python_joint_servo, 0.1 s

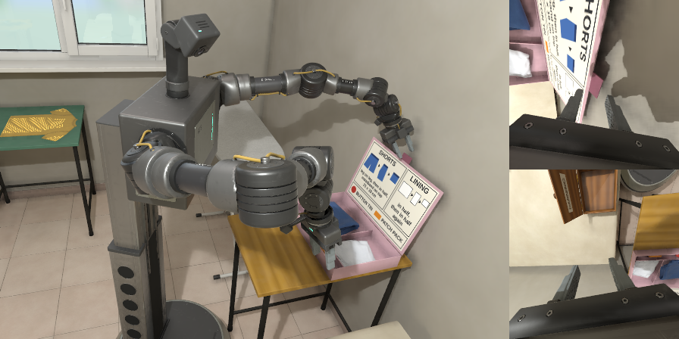R joints 116 36 -112 120 -70 0 137, 518 -240 370, 26 3 -97, -56 82 -13, 53. L joints 102 22 -125 34 -44 23 50, 831 392 397, 57 -6 -82, 77 39 51, 42. Torso joints 884. Base. Camera 392 -958 1049, -9 84 -53, 98 16 9
right.servo_j([2.025, 0.635, -1.963, 2.090, -1.228, 0.001, 2.387])
right.gripper.move(0.053)
left.servo_j([1.786, 0.390, -2.177, 0.589, -0.772, 0.398, 0.866])
left.gripper.move(0.042)
torso.move(0.884)
base.move(0.000, 0.000, 0.000)

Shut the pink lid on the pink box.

right.servo_j([2.025, 0.635, -1.963, 2.090, -1.228, 0.002, 2.386])
left.servo_j([1.729, 0.335, -2.242, 0.453, -0.717, 0.487, 0.878])
left.gripper.move(0.040)
